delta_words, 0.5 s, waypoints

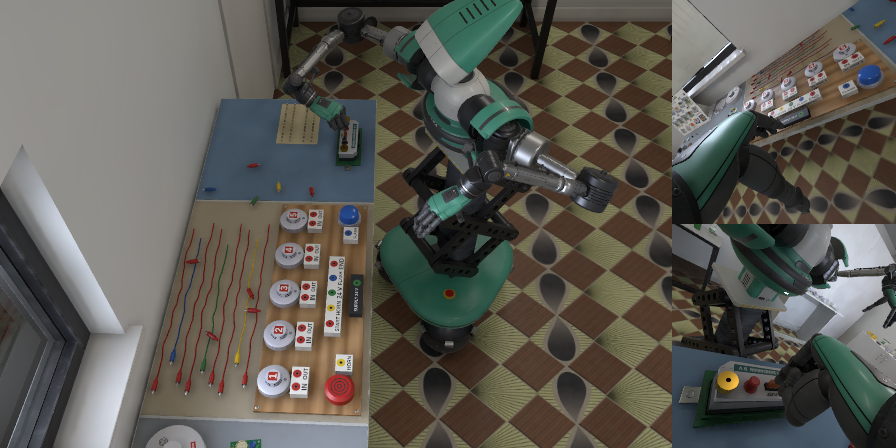R -30 1478 1655, 34 94 -8, 82 -33 -47, 0, tips 21 44 80, 18 48 125, 6 44 74, -10 40 66, -22 39 60. L 221 1318 1100, 0 100 0, 98 0 20, 96, tips 15 12 123, 21 -106 124, 4 -106 125, -13 -107 122, -28 -104 102. Base. Camera 1563, -3 77 64, 100 4 0

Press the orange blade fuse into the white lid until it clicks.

R right 1 down 14 away 1 tipaway 0t500500500i500500500m500500500r500500500l501500500 L right 0
